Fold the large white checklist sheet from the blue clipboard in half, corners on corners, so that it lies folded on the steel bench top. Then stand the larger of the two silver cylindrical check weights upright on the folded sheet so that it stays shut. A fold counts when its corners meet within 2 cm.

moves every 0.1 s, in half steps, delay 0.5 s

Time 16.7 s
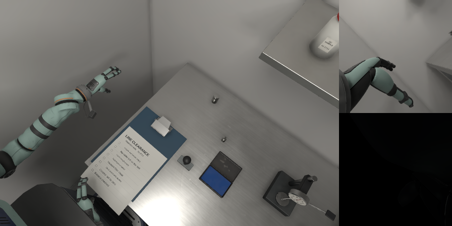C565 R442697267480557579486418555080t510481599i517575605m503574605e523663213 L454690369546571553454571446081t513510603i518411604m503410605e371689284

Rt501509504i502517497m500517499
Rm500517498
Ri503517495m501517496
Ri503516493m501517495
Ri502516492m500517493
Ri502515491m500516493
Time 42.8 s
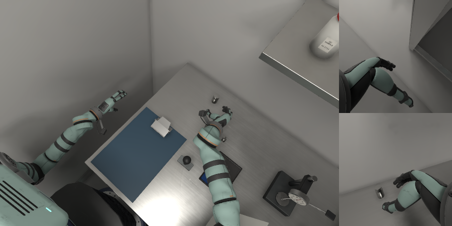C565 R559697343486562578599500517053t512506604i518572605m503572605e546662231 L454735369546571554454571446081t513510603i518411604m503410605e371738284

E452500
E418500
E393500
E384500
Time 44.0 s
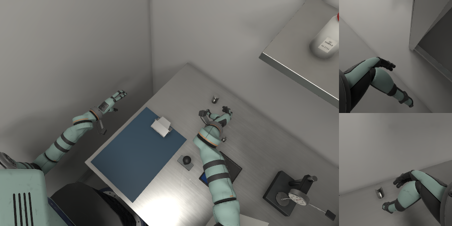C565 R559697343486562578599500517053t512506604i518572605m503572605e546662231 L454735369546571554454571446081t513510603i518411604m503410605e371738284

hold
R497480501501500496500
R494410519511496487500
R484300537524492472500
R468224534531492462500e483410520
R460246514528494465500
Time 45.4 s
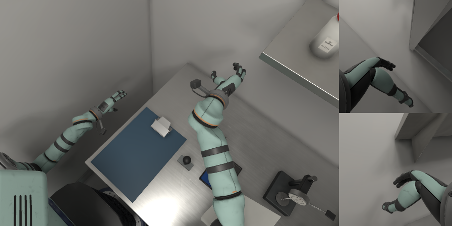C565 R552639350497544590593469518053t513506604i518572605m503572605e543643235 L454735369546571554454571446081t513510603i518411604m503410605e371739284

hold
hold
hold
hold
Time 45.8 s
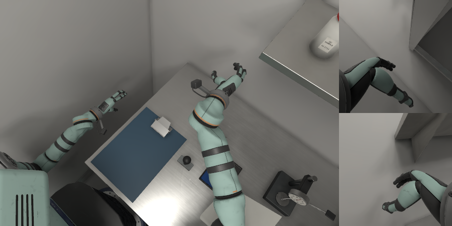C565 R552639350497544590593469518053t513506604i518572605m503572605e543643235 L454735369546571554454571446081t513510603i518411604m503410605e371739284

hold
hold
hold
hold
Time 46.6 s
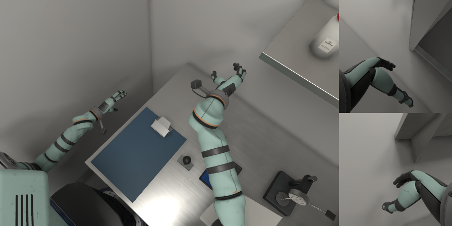C565 R552639350497544590593469518053t513506604i518572605m503572605e543643234 L454735369546571554454571446081t513510603i518411604m503410605e371739284

hold
hold
R491476495503498499500
R484456491506498496500
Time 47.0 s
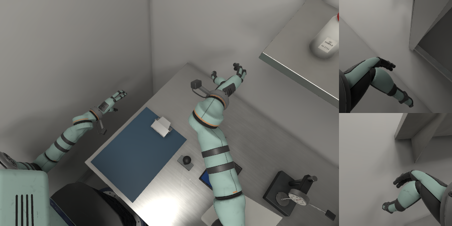C565 R552639350497544590593469518053t513506604i518572605m503572605e543643234 L454735369546571554454571446081t513510603i518411604m503410605e371739284

R480438489508498494500
R476428488511498493500e492472498
R475424488511498491500
R475424488511498493500
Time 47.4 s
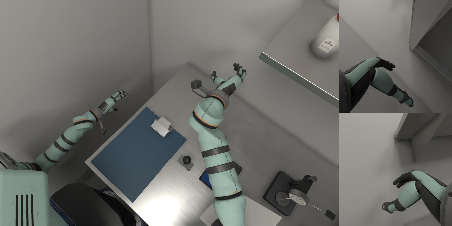C565 R551637350497543590593468519053t513506604i518572605m503572605e543643234 L454735369546571554454571446081t513510603i518411604m503410605e371739284

R476426488511498493500
R478426489511498493500
R478428489511498493500
R478432489511498493500e489476503
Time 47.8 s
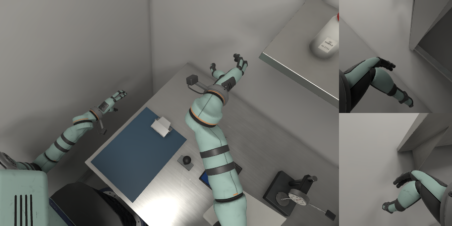C565 R547622348498537593591462517053t513506604i518572605m503572605e542637233 L454735369546570554454571446081t513510603i518411604m503410605e371738284

R482444490508498494500e489476501
R488460492506498496500
R494478494
R497494497
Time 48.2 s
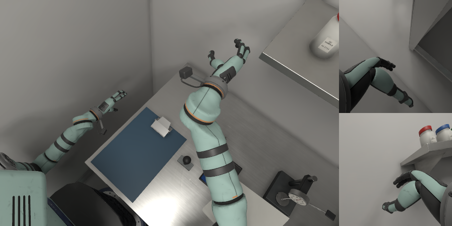C565 R542607346498530595589456516053t513506604i518572605m503572605e540633234 L454735369546571554454571446081t513510603i518411604m503410605e371738284

R499498497502500501500
hold
hold
R499496497
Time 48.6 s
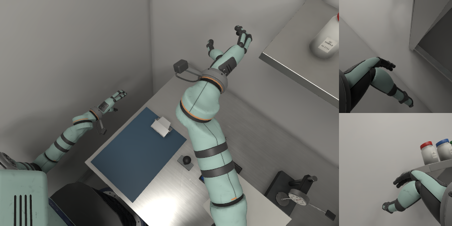C565 R540598344498526597587453515053t513506604i518572605m503572605e538629233 L454735369546571554454571446081t513510603i518411604m503410605e371738284

hold
hold
hold
Re501512509
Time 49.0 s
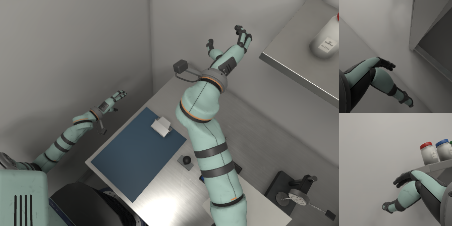C565 R540598344498525597587453514053t513506604i518572605m503572605e538629233 L454735369546571554454571446081t513510603i518411604m503410605e371738284

Re506538521
Re504558533
R498498499e500564540
Re493560542
Re488562544
Re481560546
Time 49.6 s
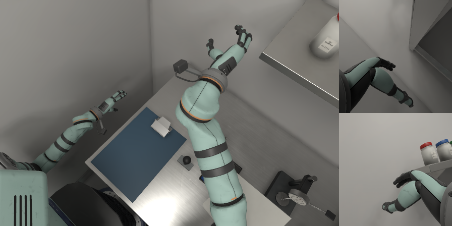C565 R540598344498525597587453514053t513506604i518572605m503572605e539632235 L454735369546571554454571446081t513510603i518411604m503410605e371738284

R499498497e475558546
Re483532528
hold
hold
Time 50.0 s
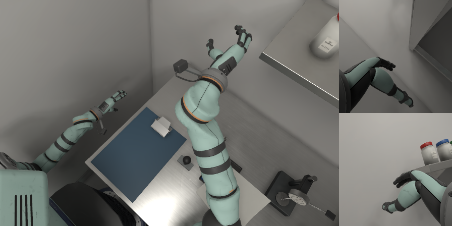C565 R539598344497525597587453515053t513506604i518572605m503572605e538646244 L454735369546571554454571446081t513510603i518411604m503410605e371738284

R499496496
hold
hold
hold
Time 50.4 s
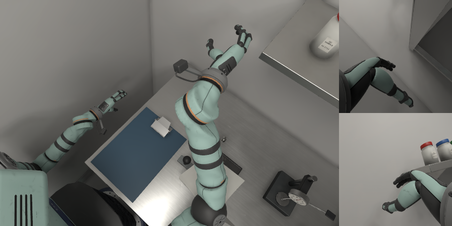C565 R539598345497525597587453515053t513506604i518572605m503572605e534653250 L454735370546571554454571446081t513510603i518411604m503410605e371738284

hold
hold
hold
R506518500497500501500
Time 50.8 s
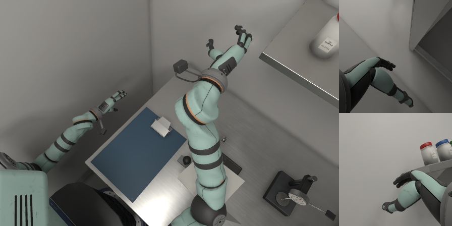C565 R540598344497525597587453514053t513506604i518572605m503572605e534653250 L454735369546571554454571446081t513510603i518411604m503410605e371738284

R517540505494502504500
R525556508491502508500
R527568509489502509500
R527572507489504509500
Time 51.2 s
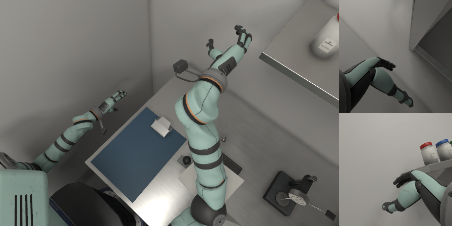C565 R540598344498525597587453514053t513506604i518572605m503572605e534653250 L454735369546571554454571446081t513510603i518411604m503410605e371738284

R527572507491504508500
R525572506491502508500
R524574503489502509500
R523574501489502509500e506528487
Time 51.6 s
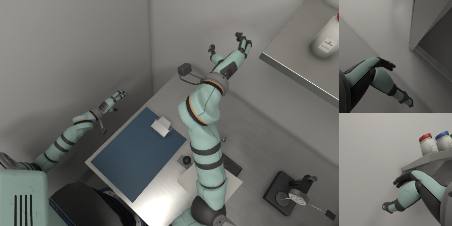C565 R544608346497530595589457516053t513506604i518572605m503572605e536659249 L454735369546571554454571446081t513510603i518411604m503410605e371738284

R523574501489504509500e506526487
R521574498489504509500
R520574496489502509500
R518572495491502510500
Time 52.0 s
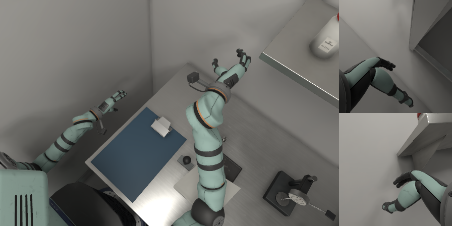C565 R550626348497537593592464517053t513506604i518572605m503572605e536668247 L454735369546571554454571446081t513510603i518411604m503410605e371738284

R516568495491502510500
R512552495492502506500
R508534496494502504500
R503518497
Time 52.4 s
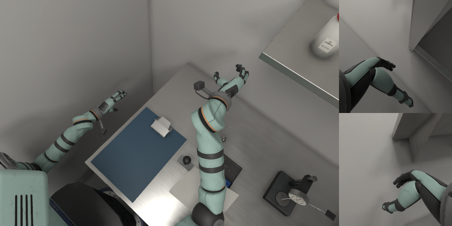C565 R555643349497545589594472517053t513506604i518572605m503572605e538675244 L454735369546571554454571446081t513510603i518411604m503410605e371739284

hold
hold
hold
hold
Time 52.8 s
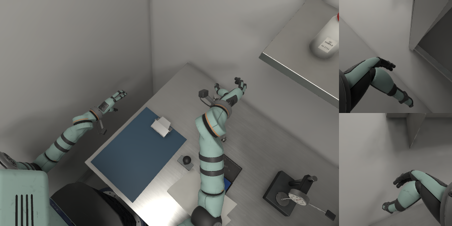C565 R558657348496550586596478518053t513506604i518572605m503572605e538680242 L454735369546571554454571446081t513510603i518411604m503410605e371739284

hold
R501496498
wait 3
R502518494497500501500e502502492
R506540489494502504500
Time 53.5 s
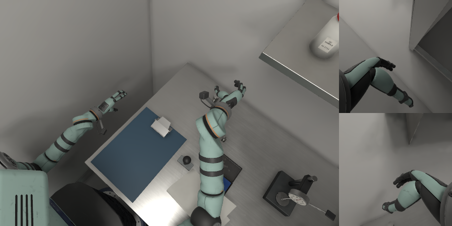C565 R559659348495551586596479517053t513506604i518572605m503572605e537680242 L454735369546571554454571446081t513510603i518411604m503410605e371739284

R509552486494502506500
R508556488491502508500
R508556488491502508500
R508554488494502506500
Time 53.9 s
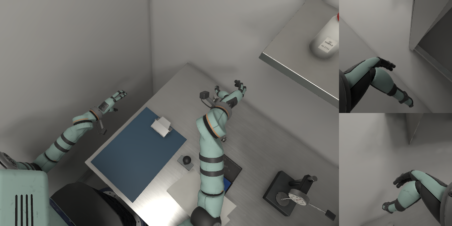C565 R559660348495551586596480518053t513506604i518572605m503572605e538681241 L454735369546571554454571446081t513510603i518411604m503410605e371738284

R508554488494502506500
R508554488492502506500e501516490
R506546489492502506500e501512492
R505536491494502504500e500510494
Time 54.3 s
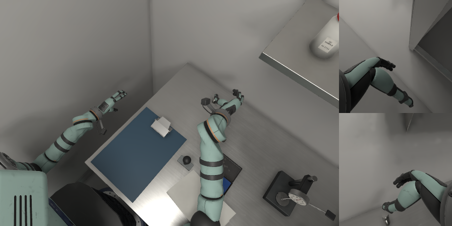C565 R561673346494556583598486517053t513506604i518572605m503572605e538686239 L454735369546571554454571446081t513510603i518411604m503410605e371738284

R502516494
hold
R499496497
hold
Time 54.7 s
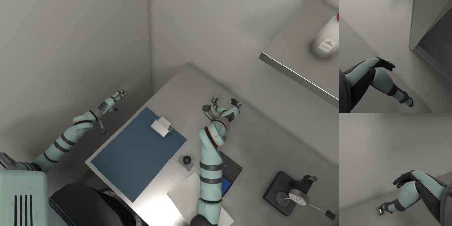C565 R563685343492560580598491516053t513506604i518572605m503572605e538690236 L454735369546571554454571446081t513510603i518411604m503410605e371738284

hold
hold
hold
L500492500m500501500
